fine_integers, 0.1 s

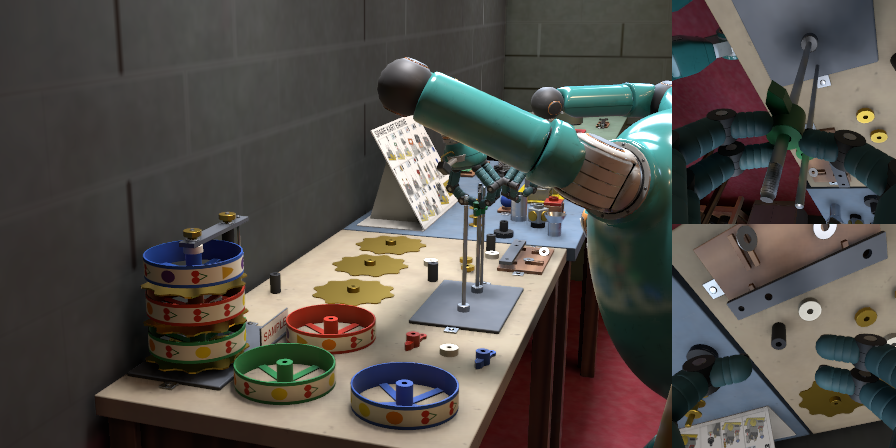R 492 -250 143, 26 0 -96, 0 100 0, 40, tips 0 -29 129, 12 28 131, -12 28 131. L 404 42 191, -20 -28 -94, 98 -7 -19, 14, tips 0 18 130, 12 -15 131, -12 -11 131. Base. Camera -578 1532 597, 66 -71 -24, -74 -68 -1
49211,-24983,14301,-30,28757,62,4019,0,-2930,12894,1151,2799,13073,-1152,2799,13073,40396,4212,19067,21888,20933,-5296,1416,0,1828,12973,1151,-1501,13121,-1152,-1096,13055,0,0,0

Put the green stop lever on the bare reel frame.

49204,-24984,14317,-31,28755,61,4013,0,-2869,12924,1152,2837,13025,-1151,2837,13025,40397,4211,14767,21876,20923,-5289,0,0,497,12202,1152,2,12221,-1151,-149,12491,0,0,0
